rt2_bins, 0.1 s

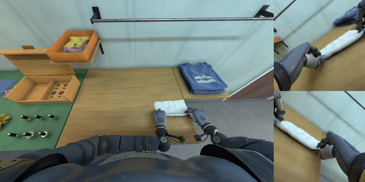R 352 -378 822, 51 13 -85, 85 8 52, 1, tips 17 41 123, 21 57 125, 4 58 124, -12 53 121, -28 55 110. L 353 -184 822, 51 -13 -85, -85 9 -53, 0, tips 16 -43 122, 21 -58 125, 4 -58 124, -13 -54 122, -27 -56 110. Base. Head -3 55. Camera 122 -4 1453, 58 -3 -81, -5 -100 0

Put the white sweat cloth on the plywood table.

0 128 128 128 128 128 128 255 128 128 128 128 128 128 128 128 128 128 128 128 128 128 128 127 127 128 128 128 128 254 128 128 128 128 128 128 128 128 128 128 128 128 128 128 128 128 128 128 128 128
